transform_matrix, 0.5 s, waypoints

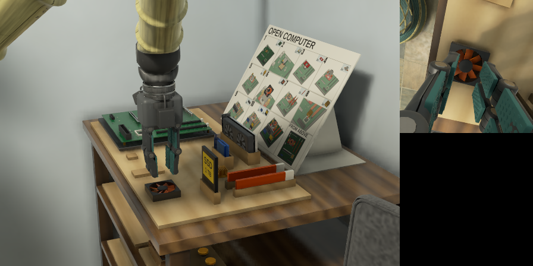R 550 -303 77, 0 1 -100, 88 -48 0, 29. Camera -215 -1077 544, 71 62 -35, 65 -76 -1
matrix: 0.483 0.876 0.002 0.550 0.876 -0.483 0.007 -0.303 0.007 -0.001 -1.000 0.077; gripper: 0.029

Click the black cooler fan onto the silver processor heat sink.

matrix: 0.462 0.887 0.001 0.548 0.887 -0.462 -0.003 -0.305 -0.002 0.003 -1.000 0.071
